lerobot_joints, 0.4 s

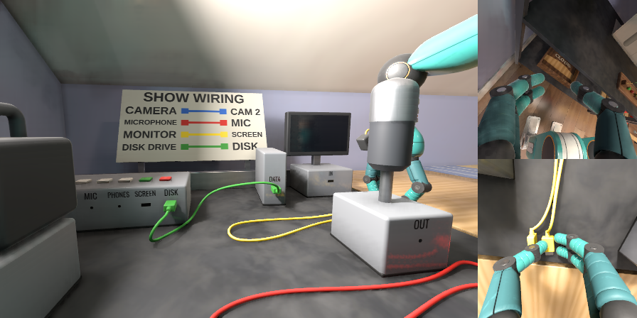R joints 133 104 -119 107 100 -69 25, 454 -446 804, 1 0 -100, 100 -1 1, 11, tips 0 -23 145, 12 3 146, -12 5 146. L joints -24 27 -16 127 -6 -25 147, 237 237 547, 68 -18 -71, 23 -87 44, 40, tips 0 29 145, 12 -28 146, -12 -28 146. Torso joints 354. Base. Camera 177 -32 937, 93 -35 -12, -35 -94 0
{"right_j1.pos": 132.9, "right_j2.pos": 104.0, "right_j3.pos": -119.3, "right_j4.pos": 106.7, "right_j5.pos": 100.3, "right_j6.pos": -68.9, "right_j7.pos": 24.8, "right_grip.pos": 8, "right_thumb_x.pos": 0.0, "right_thumb_y.pos": -23.4, "right_thumb_z.pos": 144.6, "right_index_x.pos": 11.5, "right_index_y.pos": 3.3, "right_index_z.pos": 145.7, "right_middle_x.pos": -11.5, "right_middle_y.pos": 5.2, "right_middle_z.pos": 145.6, "left_j1.pos": -23.9, "left_j2.pos": 27.2, "left_j3.pos": -15.9, "left_j4.pos": 126.7, "left_j5.pos": -6.2, "left_j6.pos": -24.5, "left_j7.pos": 147.2, "left_grip.pos": 32, "left_thumb_x.pos": 0.0, "left_thumb_y.pos": 29.3, "left_thumb_z.pos": 145.3, "left_index_x.pos": 11.5, "left_index_y.pos": -27.7, "left_index_z.pos": 146.3, "left_middle_x.pos": -11.5, "left_middle_y.pos": -28.0, "left_middle_z.pos": 146.5, "t1.pos": 353.8, "forward.pos": 0.0, "left.pos": 0.0, "turn_left.pos": 0.0}

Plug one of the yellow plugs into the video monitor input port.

{"right_j1.pos": 132.6, "right_j2.pos": 104.1, "right_j3.pos": -119.4, "right_j4.pos": 106.9, "right_j5.pos": 99.9, "right_j6.pos": -68.0, "right_j7.pos": 25.1, "right_grip.pos": 0, "right_thumb_x.pos": 0.0, "right_thumb_y.pos": 9.6, "right_thumb_z.pos": 128.6, "right_index_x.pos": 11.5, "right_index_y.pos": -16.9, "right_index_z.pos": 133.1, "right_middle_x.pos": -11.5, "right_middle_y.pos": -14.9, "right_middle_z.pos": 133.5, "left_j1.pos": -23.8, "left_j2.pos": 27.2, "left_j3.pos": -15.9, "left_j4.pos": 126.8, "left_j5.pos": -6.2, "left_j6.pos": -24.7, "left_j7.pos": 147.2, "left_grip.pos": 32, "left_thumb_x.pos": 0.0, "left_thumb_y.pos": 29.2, "left_thumb_z.pos": 144.8, "left_index_x.pos": 11.5, "left_index_y.pos": -27.5, "left_index_z.pos": 146.4, "left_middle_x.pos": -11.5, "left_middle_y.pos": -27.9, "left_middle_z.pos": 146.9, "t1.pos": 353.6, "forward.pos": 0.0, "left.pos": 0.0, "turn_left.pos": 0.0}
